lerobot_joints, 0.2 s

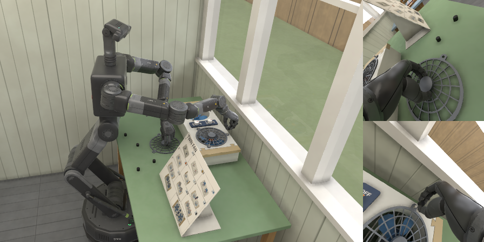R joints 82 14 -89 53 63 -53 36, 680 -76 956, 0 -1 -100, 98 20 0, 9, tips 16 35 125, 24 59 125, 7 59 125, -10 43 56, -22 42 51. L joints 74 25 -115 114 36 -37 42, 304 -35 820, 0 0 -100, -31 95 0, 41, tips 15 -16 125, 24 -72 126, 6 -72 126, -10 -40 66, -22 -40 59. Torso joints 352. Base. Camera 168 -1621 2006, 12 83 -54, 99 -10 6
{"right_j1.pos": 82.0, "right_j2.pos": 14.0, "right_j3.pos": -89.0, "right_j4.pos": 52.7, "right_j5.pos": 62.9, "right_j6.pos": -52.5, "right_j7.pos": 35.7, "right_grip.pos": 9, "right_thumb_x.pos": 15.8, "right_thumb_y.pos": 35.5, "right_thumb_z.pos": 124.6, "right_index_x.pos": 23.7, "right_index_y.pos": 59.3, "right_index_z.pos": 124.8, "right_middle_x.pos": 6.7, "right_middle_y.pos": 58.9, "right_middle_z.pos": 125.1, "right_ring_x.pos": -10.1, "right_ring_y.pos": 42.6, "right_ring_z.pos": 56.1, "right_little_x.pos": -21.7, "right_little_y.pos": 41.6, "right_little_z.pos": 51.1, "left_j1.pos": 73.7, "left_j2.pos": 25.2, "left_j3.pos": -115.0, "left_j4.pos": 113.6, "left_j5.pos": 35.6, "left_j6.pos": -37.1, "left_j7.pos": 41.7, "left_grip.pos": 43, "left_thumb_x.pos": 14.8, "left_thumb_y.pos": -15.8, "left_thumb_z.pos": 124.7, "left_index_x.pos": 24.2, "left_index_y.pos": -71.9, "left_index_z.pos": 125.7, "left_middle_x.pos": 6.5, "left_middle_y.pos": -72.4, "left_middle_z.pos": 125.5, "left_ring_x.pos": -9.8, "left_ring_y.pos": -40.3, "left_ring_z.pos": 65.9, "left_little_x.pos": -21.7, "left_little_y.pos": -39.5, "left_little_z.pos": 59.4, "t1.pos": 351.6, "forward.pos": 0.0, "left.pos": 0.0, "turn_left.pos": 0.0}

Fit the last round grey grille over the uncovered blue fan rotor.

{"right_j1.pos": 82.0, "right_j2.pos": 14.0, "right_j3.pos": -89.0, "right_j4.pos": 52.7, "right_j5.pos": 62.9, "right_j6.pos": -52.6, "right_j7.pos": 35.7, "right_grip.pos": 0, "right_thumb_x.pos": 15.2, "right_thumb_y.pos": 50.7, "right_thumb_z.pos": 119.3, "right_index_x.pos": 22.3, "right_index_y.pos": 53.1, "right_index_z.pos": 122.8, "right_middle_x.pos": 6.1, "right_middle_y.pos": 49.1, "right_middle_z.pos": 120.4, "right_ring_x.pos": -10.2, "right_ring_y.pos": 42.9, "right_ring_z.pos": 55.9, "right_little_x.pos": -21.3, "right_little_y.pos": 41.6, "right_little_z.pos": 51.0, "left_j1.pos": 73.7, "left_j2.pos": 25.2, "left_j3.pos": -115.1, "left_j4.pos": 113.6, "left_j5.pos": 35.6, "left_j6.pos": -37.1, "left_j7.pos": 41.7, "left_grip.pos": 26, "left_thumb_x.pos": 16.4, "left_thumb_y.pos": -35.1, "left_thumb_z.pos": 121.1, "left_index_x.pos": 23.1, "left_index_y.pos": -65.8, "left_index_z.pos": 124.1, "left_middle_x.pos": 6.0, "left_middle_y.pos": -67.1, "left_middle_z.pos": 123.5, "left_ring_x.pos": -9.8, "left_ring_y.pos": -40.3, "left_ring_z.pos": 63.4, "left_little_x.pos": -20.7, "left_little_y.pos": -39.5, "left_little_z.pos": 57.3, "t1.pos": 351.6, "forward.pos": 0.1, "left.pos": -0.1, "turn_left.pos": 0.0}
